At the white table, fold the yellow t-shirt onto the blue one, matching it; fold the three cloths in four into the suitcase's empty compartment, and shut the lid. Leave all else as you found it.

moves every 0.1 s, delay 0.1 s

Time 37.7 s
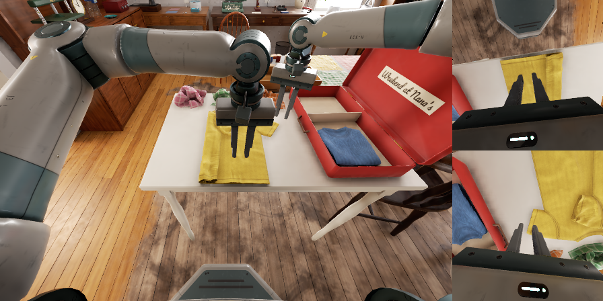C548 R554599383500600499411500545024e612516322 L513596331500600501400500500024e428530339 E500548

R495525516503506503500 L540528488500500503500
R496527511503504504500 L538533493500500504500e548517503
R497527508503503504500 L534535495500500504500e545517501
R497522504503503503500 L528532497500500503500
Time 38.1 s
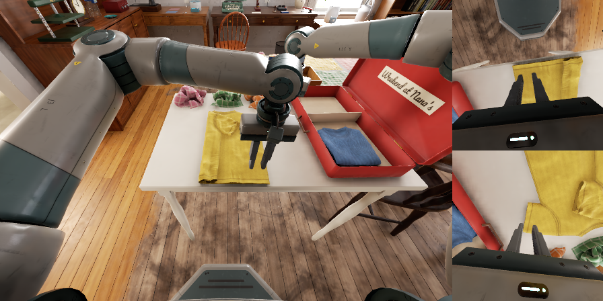C548 R552607389497600502414496551024e610521325 L526605327496600500400496500024e443534340 E500548

R497517502502502502500 L521525498
R498510500 L513515499
hold
hold
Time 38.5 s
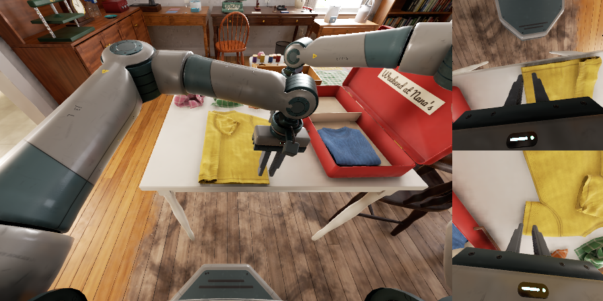C548 R552613390494600504415493553024e611525325 L533612326493600500400493500024e453538340 E500548

L500500499
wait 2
R499500499 L499500499
R499501499 L499502499
R500503499 L500504499
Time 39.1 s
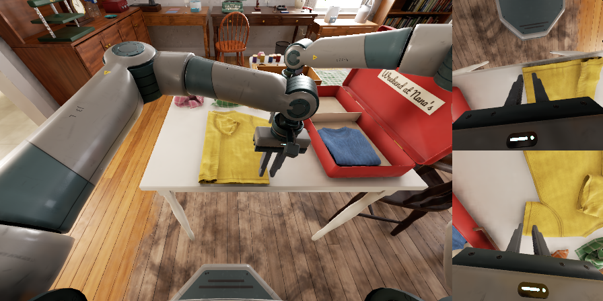C548 R552613390494600504415493553024e611525325 L533613326493600500400493500024e454539340 E500548

R500505498 L500505499
R501506498 L501506498
R501507498 L501507498
R501507498 L500508498
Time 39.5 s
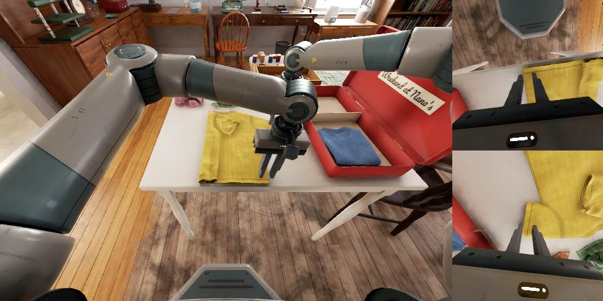C548 R552615389494600504415493553024e611526325 L533615326493600500400493500024e455540340 E500548

R501507498 L500507498
R501505498 L500506498
R500504498 L500504498
L500502499
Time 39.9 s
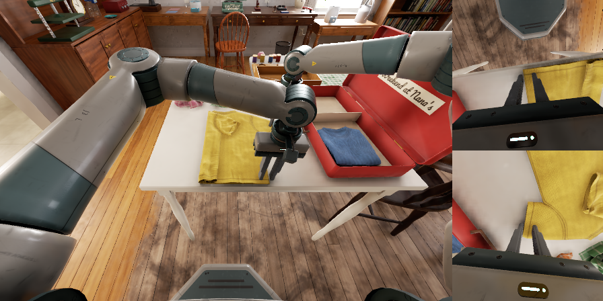C548 R553617389494600504415493553024e612527325 L534617326493600500400493500024e455541340 E500548

hold
hold
R499500499500500500497 L499500499500500500497
R499500499500500500497
hold
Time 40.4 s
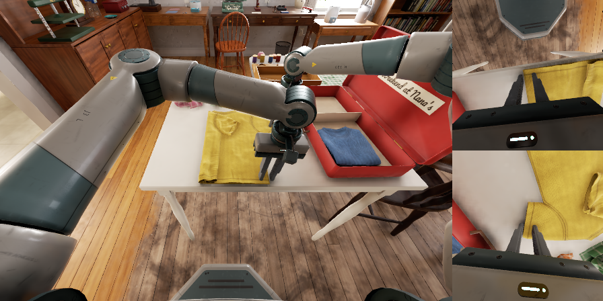C548 R553618389494600504415493553022e612528326 L534618326493600500400493500021e455542340 E500548

hold
R500500499500500500495 L499499499500500500495
hold
R500500499500500500495 L500500499500500500496
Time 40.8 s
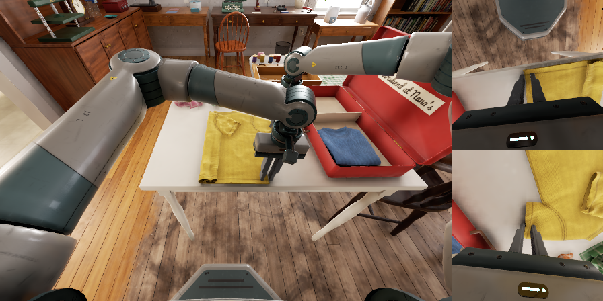C548 R553618389494600504415493553017e612528326 L534618326493600500400493500017e455542340 E500548

hold
R499500499500500500496 L500500499500500500496
hold
R499500499500500500497 L499500500500500500497
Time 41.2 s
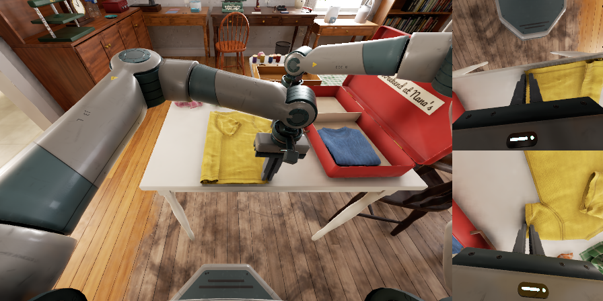C548 R553618389494600504415493553008e612528325 L534618326493600500400493500009e456542340 E500548

hold
hold
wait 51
R498495499500499499500 L499498499500500499500
R497489499499497498500 L498496499500500498500
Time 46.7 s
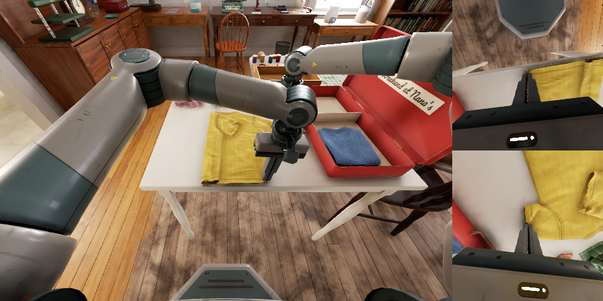C548 R553617389494600504415493552003e612528325 L534618326493600500400493500003e455542340 E500548

R493480499499493498500 L497493499500500497500
R490472499499490497500e486486504 L496490499501500496500
R486466499499488497500e482483505 L495487499501500495500
R483463499498486496500e477482506 L493486499500500494500
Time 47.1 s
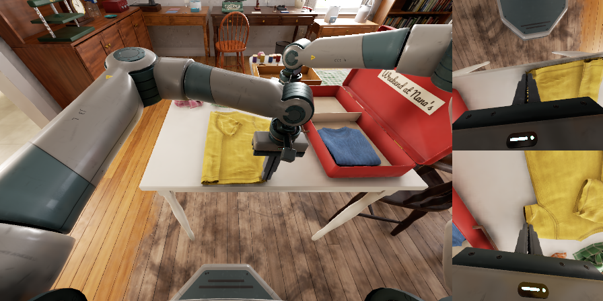C548 R551612389496600503411495546003e610526326 L533616326496600500400496500003e453541340 E500548

R479465498498485496500 L492486499500500493500
R476468499498484495500 L491486500500500492500
R473471499498484494500 L490486499500500492500
R469473499499484493500 L488487499500500491500
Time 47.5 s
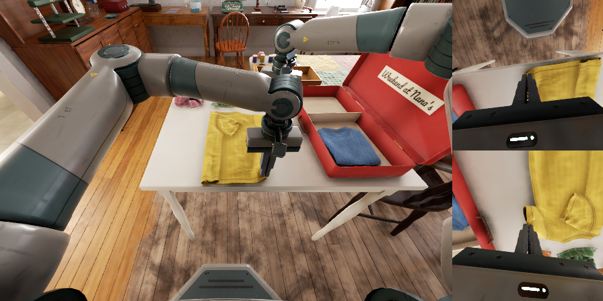C548 R544600389501600500404501529003e601519328 L530611326505600500400505500003e444540341 E500548

R465475499499484493500 L486487499500500491500
R461477498499484493500 L484488499500500491500
R459481498499484493500 L484490499500500491500
R458485498499484493500 L484492499500500491500
